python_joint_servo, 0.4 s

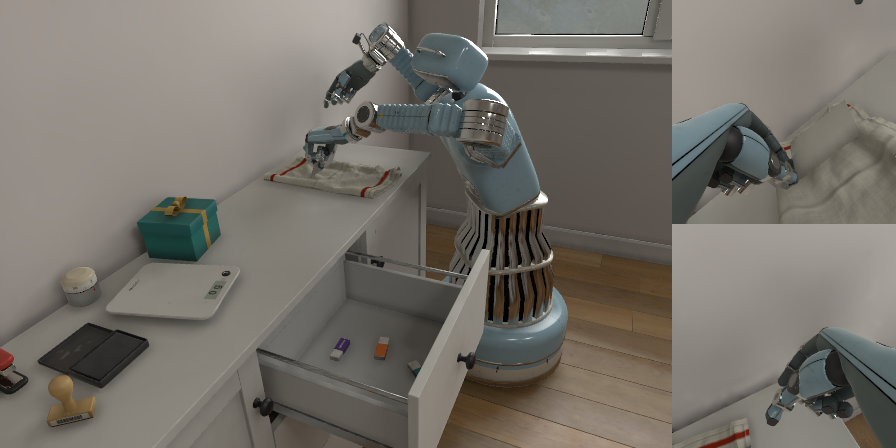R joints 159 83 -85 134 -87 105 -9, 536 -159 387, 57 51 -65, 38 -86 -34, 14, tips 17 62 127, 16 116 128, 7 70 82, -9 63 71, -21 61 63. L joints -25 128 64 119 90 -28 33, 612 78 284, 14 -11 -98, -76 62 -17, 0, tips 18 -79 126, 18 -95 126, 7 -71 67, -10 -64 58, -22 -63 51. Torso joints 93. Camera 698 1405 806, -8 -88 -48, -99 13 -7
right.servo_j([2.770, 1.453, -1.476, 2.338, -1.523, 1.831, -0.164])
right.gripper.move(0.014)
right.move_thumb(0.017, 0.062, 0.127)
right.move_index(0.016, 0.116, 0.128)
right.move_middle(0.007, 0.070, 0.082)
right.move_ring(-0.009, 0.063, 0.071)
right.move_little(-0.021, 0.061, 0.063)
left.servo_j([-0.430, 2.234, 1.118, 2.070, 1.564, -0.483, 0.572])
left.gripper.move(0.000)
left.move_thumb(0.018, -0.079, 0.126)
left.move_index(0.018, -0.095, 0.126)
left.move_middle(0.007, -0.071, 0.067)
left.move_ring(-0.010, -0.064, 0.058)
left.move_little(-0.022, -0.063, 0.051)
torso.move(0.093)

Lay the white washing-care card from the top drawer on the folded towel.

right.gripper.move(0.012)
right.move_thumb(0.017, 0.063, 0.127)
right.move_index(0.016, 0.116, 0.127)
right.move_middle(0.007, 0.069, 0.082)
right.move_little(-0.020, 0.060, 0.063)
left.servo_j([-0.494, 2.146, 1.084, 2.193, 1.168, -0.365, 0.873])
left.move_thumb(0.018, -0.087, 0.123)
left.move_index(0.019, -0.090, 0.125)
left.move_middle(0.007, -0.068, 0.066)
left.move_ring(-0.010, -0.065, 0.059)
left.move_little(-0.021, -0.063, 0.051)
